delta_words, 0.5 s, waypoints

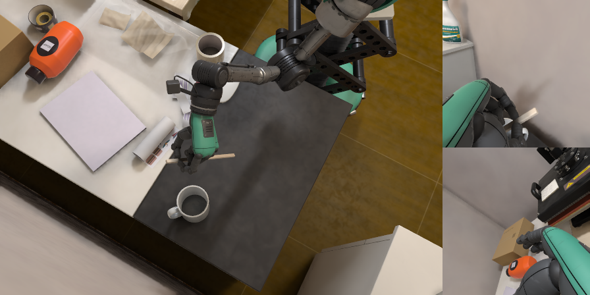R -118 804 899, -55 6 -83, -83 9 55, 96, tips 15 -12 123, 21 106 124, 4 106 125, -13 107 122, -28 104 102. L -89 864 244, -59 73 -35, -47 4 88, 0, tips 17 -35 106, 19 -55 108, 7 -45 63, -10 -43 56, -22 -42 51. Camera 1143, 1 95 31, 100 -1 0

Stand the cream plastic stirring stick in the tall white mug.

R right 0 L left 67 up 38 near 67 tipnear 11 cw 8 tipleft 12 open 1t503483490i503516490m500500500r500500500l501501501
